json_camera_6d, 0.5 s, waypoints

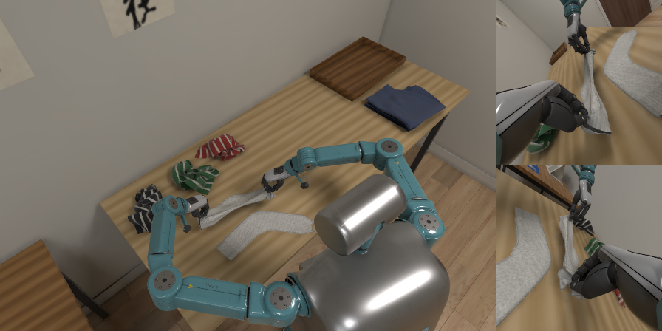R 93 97 1381, -7 62 78, -99 -11 0, 0, tips 16 42 123, 20 56 125, 5 53 124. L -177 188 1315, 7 57 82, -63 66 -41, 0, tips 15 -44 123, 22 -55 126, 4 -54 125. Base. Camera 1223, -2 -63 -78
{"right": {"position": [0.093, 0.097, 1.381], "rotation": [-0.084, 0.777, -0.624, -0.994, -0.110, -0.003], "gripper": 0.000, "thumb": [0.016, 0.042, 0.123], "index": [0.020, 0.056, 0.125], "middle": [0.005, 0.053, 0.124]}, "left": {"position": [-0.177, 0.188, 1.315], "rotation": [0.774, 0.483, -0.408, -0.628, 0.662, -0.408], "gripper": 0.000, "thumb": [0.015, -0.044, 0.123], "index": [0.022, -0.055, 0.126], "middle": [0.004, -0.054, 0.125]}, "base": [0.000, 0.000, 0.000]}

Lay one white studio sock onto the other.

{"right": {"position": [0.141, 0.117, 1.352], "rotation": [-0.106, 0.774, -0.624, -0.992, -0.128, 0.009], "gripper": 0.000, "thumb": [0.018, 0.056, 0.117], "index": [0.020, 0.043, 0.120], "middle": [0.004, 0.051, 0.123]}, "left": {"position": [-0.132, 0.200, 1.291], "rotation": [0.752, 0.500, -0.430, -0.655, 0.645, -0.395], "gripper": 0.000, "thumb": [0.017, -0.058, 0.117], "index": [0.020, -0.043, 0.120], "middle": [0.005, -0.049, 0.122]}, "base": [0.000, 0.000, 0.000]}
